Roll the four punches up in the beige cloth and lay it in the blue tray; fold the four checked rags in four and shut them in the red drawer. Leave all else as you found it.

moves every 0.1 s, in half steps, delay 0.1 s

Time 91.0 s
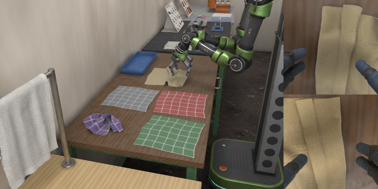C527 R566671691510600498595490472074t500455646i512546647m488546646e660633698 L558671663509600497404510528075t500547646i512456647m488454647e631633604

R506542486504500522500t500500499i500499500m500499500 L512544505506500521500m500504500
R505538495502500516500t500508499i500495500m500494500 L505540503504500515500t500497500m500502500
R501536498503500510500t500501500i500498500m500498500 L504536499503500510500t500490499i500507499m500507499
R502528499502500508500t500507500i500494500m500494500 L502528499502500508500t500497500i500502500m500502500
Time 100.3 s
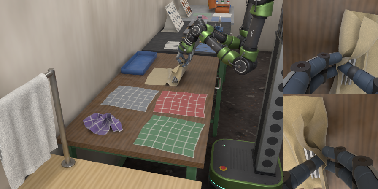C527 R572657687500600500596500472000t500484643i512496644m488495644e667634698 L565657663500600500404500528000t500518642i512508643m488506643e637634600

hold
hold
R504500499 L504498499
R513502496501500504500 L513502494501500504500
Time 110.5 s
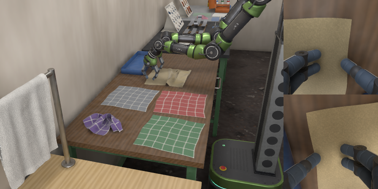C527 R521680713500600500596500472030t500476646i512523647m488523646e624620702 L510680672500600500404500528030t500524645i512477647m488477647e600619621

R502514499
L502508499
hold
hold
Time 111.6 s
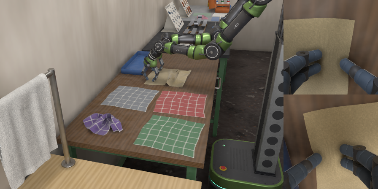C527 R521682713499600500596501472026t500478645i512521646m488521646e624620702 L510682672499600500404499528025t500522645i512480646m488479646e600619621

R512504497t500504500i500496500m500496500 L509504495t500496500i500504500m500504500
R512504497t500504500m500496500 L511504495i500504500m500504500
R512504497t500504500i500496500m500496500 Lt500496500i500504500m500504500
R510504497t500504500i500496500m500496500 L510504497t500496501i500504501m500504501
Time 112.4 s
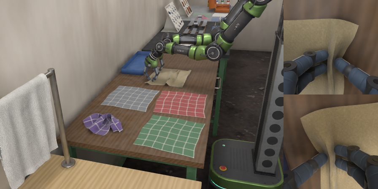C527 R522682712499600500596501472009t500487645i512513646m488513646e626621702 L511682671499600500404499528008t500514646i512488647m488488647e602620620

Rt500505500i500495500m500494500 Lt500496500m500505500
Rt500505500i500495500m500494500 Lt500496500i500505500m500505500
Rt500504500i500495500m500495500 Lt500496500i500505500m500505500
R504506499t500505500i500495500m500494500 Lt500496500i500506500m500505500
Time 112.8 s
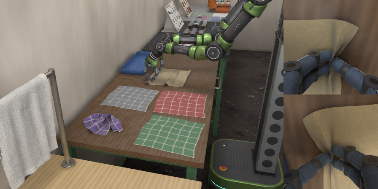C527 R522682712499600500596501472000t500492645i512508647m488507647e626621702 L511682671499600500404499528000t500509645i512494647m488493647e602620620

Rt500505500i500494500m500494500 Lt500500499m500506500
Rt500501499m500496499 Lt500494498i500505498m500505498
Rt500507497i500494498m500493497 Lt500485493i500512494m500511494
Rt500516492i500488494m500487494 Lt500477488i500517491m500516491
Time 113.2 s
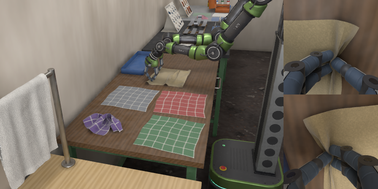C527 R522682712499600500596501472000t500492647i512505648m488506648e626621702 L512682671499600500404499528000t500509646i512496648m488496647e602620620

Rt500524487i500483490m500481490 Lt500475486i500520489m500518490
Rt500526485i500480489m500478489
hold
Li500519490
R504502499 L503502497
R506498498 L503496497
R508488498 L505486496
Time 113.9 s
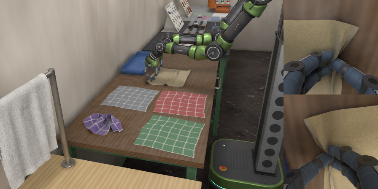C527 R522682712499600500596501472000t500493646i512504647m488505648e626621702 L512682671499600500404499528000t500508645i512496647m488497646e602620620

R512476499 L507474496
R514462498 L507460496
R520452496 L511452495
R523444493501500502500 L515444494501500502500
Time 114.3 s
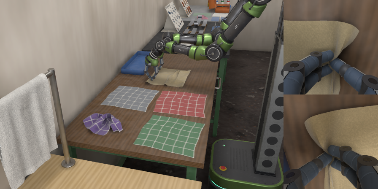C527 R523680712500600500596500472000t500493646i512504647m488505648e627622702 L512679671500600500404500528000t500508645i512496647m488497646e602620620

R527438492501500504500 L521438492501500504500
R533428491502500506500 L528428490502500506500
R539420491502500508500 L536420488502500508500
R545414489502500508500 L544416486502500508500
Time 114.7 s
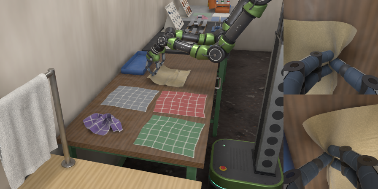C527 R526671711498600500596502472000t500493646i512504647m488505648e631624701 L514671670498600500404498528000t500508645i512496647m488497646e605622618

R551412488504500507500i500481490 L550412486502500508500
R552416487504500507500 L554416485502500508500
R554424485504500507500 L553422483502500508500
R554432485502500508500 L555432482503500510500
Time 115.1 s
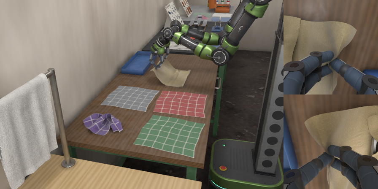C527 R533658709493600501596507472000t500493646i512504647m488505648e637627700 L521658669493600502404493528000t500508645i512496647m488497646e611625616

R556438484503500510500 L555438482503500510500
R558444484503502510500 L557444482503500512500
R562450484503502512500 L559450481503500510500
R556458484503500510500 L555458482503500510500
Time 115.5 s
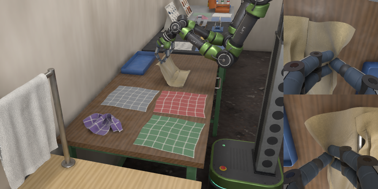C527 R542647706487599503595513472000t500493646i512504647m488505648e646630699 L530647666487599504405487528000t500508645i512496647m488497647e619629612

R548466486502500508500 L548468484502500508500
R533478491 L532478489
hold
R508494500
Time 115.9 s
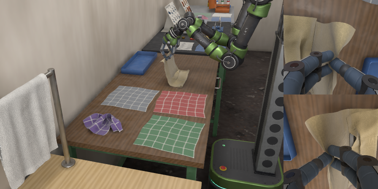C527 R548643704484599504595517472000t500494646i512504647m488505648e650631699 L536643664484599505406483528000t500508645i512496647m488497647e623630609

hold
hold
hold
hold
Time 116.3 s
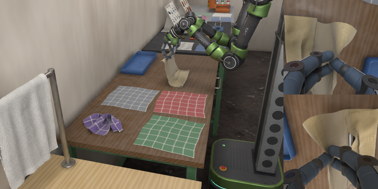C527 R549642704484599504594517472000t500493646i512504647m488505648e651631699 L537642664484599505406483528000t500508645i512496647m488497647e623630609

R502494501 L504494499
R502488499501500502500 L502488499501498502500
R504482499 L504482499
R504474499501500504500 L503474497
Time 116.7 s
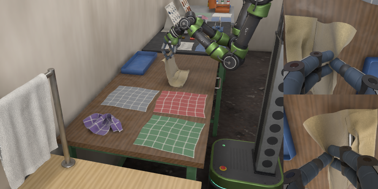C527 R549642704483599504594517472000t500493646i512504647m488505648e651631699 L537642664484599505406483528000t500508645i512496647m488497647e623630609

R504470501 L503470497501500504500
R504468501 L503468497
R504468501503500503500 L503468497
R506468498 L504468499501500504500
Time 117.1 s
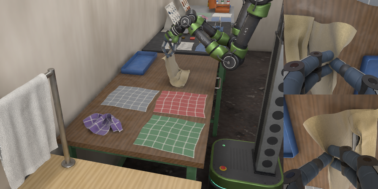C527 R549638704482598504594519472000t500494646i512504647m488505648e650631699 L538638664482598506406481528000t500508645i512496647m488497647e623630610

R506468498 L504468499
R506468498501500502500 L506468498
R504472501 L505472496
R504476501501500502500 L503476497499500502500
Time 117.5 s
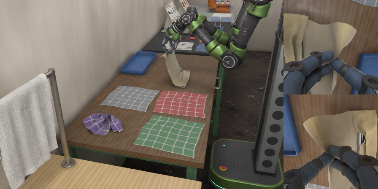C527 R550634704481598505594520472000t500494646i512504647m488505648e649631698 L538634664481598506406480528000t500508645i512496647m488497647e622630610

hold
hold
hold
hold
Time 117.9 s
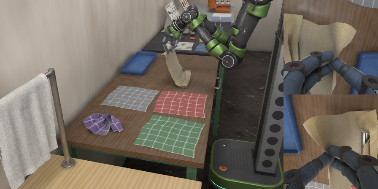C527 R550631704480598505594520473000t500494646i512504647m488505648e648631698 L538631663480598506406479528000t500508645i512496647m488497647e621630611

hold
hold
hold
hold
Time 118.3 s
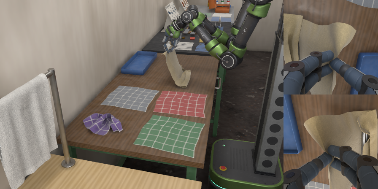C527 R550631704480598506594520473000t500494646i512504647m488505648e648631698 L538631663480598505406479528000t500508645i512496647m488497647e621630611

R517498495 L517498495
R537500490499500498500 L536500488499500498500
R563506482498500494500 L563506480498500494500
R585512476498500492500 L584512474498500492500
R598518472497502490500 L598518470497500490500
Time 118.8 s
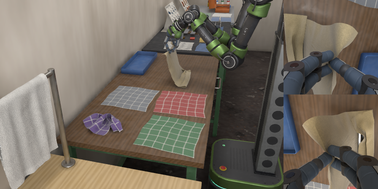C527 R554632703481598505594520473000t500494646i512504647m488505648e651631698 L542632662481598505406480528000t500508645i512496647m488497647e624630610

R606524470497502488500 L605524468497500488500
R606530470497500490500 L605530468
R606538470497500490500 L605538468497500490500
R604544471497500490500 L603544469497500490500
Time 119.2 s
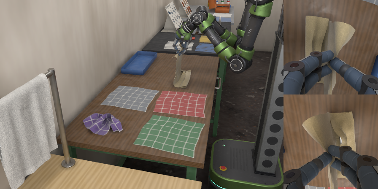C527 R569635698486599504595515472000t500494646i512504647m488505648e663633698 L557635658486599504405485528000t500508645i512496647m488497646e633633603

R602550471 L601550469
R596554473498500494500 L596554471498498494500
R590558474 L590558472
R585560476500500500500 L584562474
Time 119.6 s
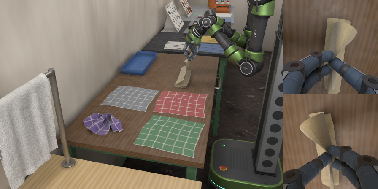C527 R584642694489599503595511472000t500494646i512504647m488505648e679634700 L572642654489599503405489528000t500508645i512496647m488497646e644634593

R581564477501500502500 L580564475501500502500
R577566478501500504500 L576566474501500504500
R573568479502500506500 L573568477502500506500
R567568481502500508500 L567568479502500508500
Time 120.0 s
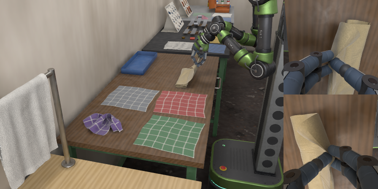C527 R596651690489599503595511472000t500494646i512504647m488505648e695631706 L584651650489599503405489528000t500508645i512496647m488497646e653633580

R562570483503500512500 L561570481503500512500
R558572484504500513500 L557572482504500513500
R554572485504500515500 L553572483504502515500
R549570488505498517500 L548570484505502517500
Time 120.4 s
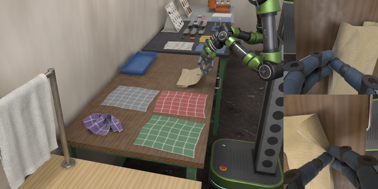C527 R607663687483598505594517472000t500494646i512504647m488505648e710625718 L595663647483598504405482527000t500508645i512496647m488497646e658628562

R539564491505498517500 L538564487507502517500
R529558494504498515500 L528558490506500515500
R521550494504500513500 L519550493506500513500
R513538496503500512500 L513538496503500512500
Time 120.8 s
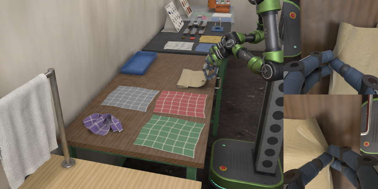C527 R612671686476597507593525473000t500494646i512504647m488505648e712622726 L600671645476597507407475527000t500508645i512496647m488497646e656625555

R508528500 L508528498503500510500
R504516501502500506500
hold
R502504499 L501504498
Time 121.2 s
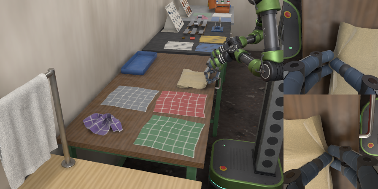C527 R613676685471595508591530473000t500493646i512504647m488505648e711620731 L601676645470595509409469527000t500508645i512496647m488497646e653624552

hold
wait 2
Rt500525486m500479489 Lm500517491
Rt500516491i500489494m500487493 Lt500485491i500511493m500509494
Rt500498497i500505498m500503497 Lt500501498i500495498m500494499
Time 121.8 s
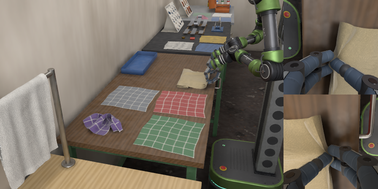C527 R613677685470595508591531473000t500493646i512504647m488505648e711620731 L601677645470595509409469527000t500508645i512496647m488497646e653624551

Rt500486500i500516500m500514499 Lt500513500i500484499m500483500
Rt500484500i500518500m500516499 Lt500516501i500483500m500482501
Rt500485502i500516501m500515501 Lt500515502i500485501m500484501
Rt500493500i500507500m500507500 Lt500506501i500493501m500493501
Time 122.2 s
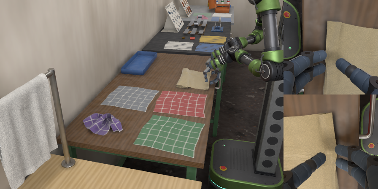C527 R613677685470595509591531473019t500481645i512518647m488517646e711620731 L601677645470595509409469527019t500519645i512483646m488483646e653624551

Rt500498500i500501500 Lt500501500i500498500m500498500
Ri500499500 Lm500501500
Rt500501500
hold
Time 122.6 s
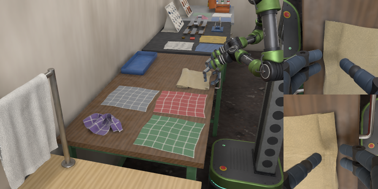C527 R613677685470595509591531473027t500477645i512521647m488521646e711620731 L601677645470595509409469527026t500522646i512479646m488478647e653624551

hold
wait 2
L498500501
hold
hold
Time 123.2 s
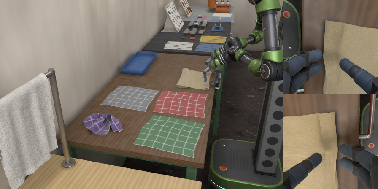C527 R613677685470595509591531473026t500478645i512521647m488521646e711620731 L601677645470595509409469527026t500522645i512479646m488479647e653624551

hold
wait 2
R502492499t500491500i500509500m500508500 L502492499499500498500t500509500i500492500m500491500
R504482499499500498500t500483500i500517500m500517500 L504484499t500517500i500483500m500483500
R506470498499500496500t500475500i500524500m500524500 L504472499499500496500t500524500i500476500m500476500
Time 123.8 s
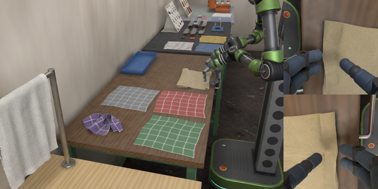C527 R613677685470595509591531473028t500477645i512522647m488522646e711620731 L601677645470595509409469527028t500523646i512478646m488478647e653624552

R504464499498500492500t500480500i500521500m500521500 L501464498498500494500t500520500i500479500m500479500
R492462502497500490500t500487500 L491460498497500490500
R477462508496500487500 L475462501496500487500
R454466519496500485500 L449464502496500485500
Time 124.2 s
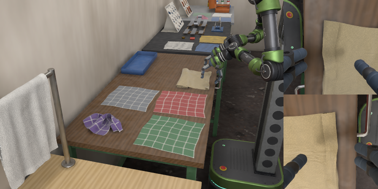C527 R614672685473596508592528473076t500453646i512546647m488546647e712620730 L601672645473596508408472527075t500547646i512454647m488454647e654624552

R430468530495500483500 L421468501495500483500
R410474540495500483500 L399474504495500483500
R399480545493500483500 L388482503495500483500
R397488548493500483500 L385490506495500483500
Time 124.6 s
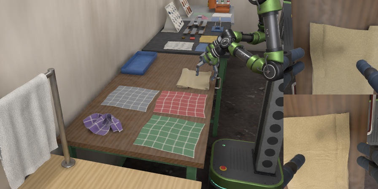C527 R606667689482598505594519472080t500451646i512548647m488548646e710625716 L592668645482598505406481527079t500549646i512452646m488452647e661627563

R400496549495500483500 L386496507495500483500
R400502551495500483500 L386502509495500483500
R403508553495500483500 L389506511495500483500
R414510547495500483500 L403508509494500485500
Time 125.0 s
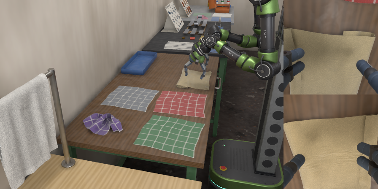C527 R590667696491600502595509472080t500451646i512548647m488548646e695632703 L575667646491600503404491528079t500549646i512452646m488452647e656632580

R430510539496500487500 L421508508494500487500
R455506523 L451506503
R479502512
L494500500
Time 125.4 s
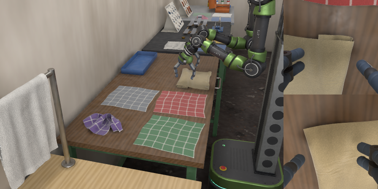C527 R578668702500600499596500471080t500451646i512548647m488548646e679634700 L562668647499600500404500528079t500549646i512452646m488452647e645634592

hold
hold
hold
hold
